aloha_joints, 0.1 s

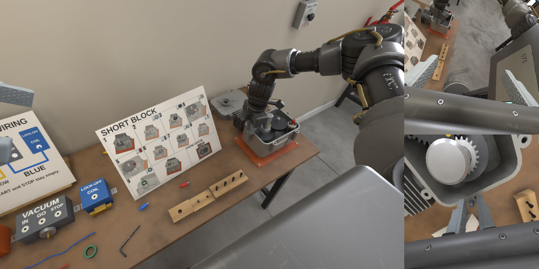R joints 90 54 -116 89 -64 0 47, 502 -461 133, 0 0 -100, -98 21 0, 19. L joints 96 39 -38 132 -65 34 -47, 332 69 604, -13 -81 -56, -96 -3 26, 110. Torso joints 853. Base. Camera 118 -36 744, 57 -30 -77, -47 -88 0
[1.672, 0.677, -0.664, 2.300, -1.128, 0.601, -0.813, 1.00, 1.565, 0.950, -2.029, 1.552, -1.109, 0.000, 0.820, 0.17, 0.853, 0.000, 0.000, 0.000]

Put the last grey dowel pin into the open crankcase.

[1.673, 0.678, -0.664, 2.301, -1.128, 0.601, -0.812, 1.00, 1.592, 0.962, -2.020, 1.590, -1.137, -0.008, 0.833, 0.17, 0.853, 0.000, 0.000, 0.000]
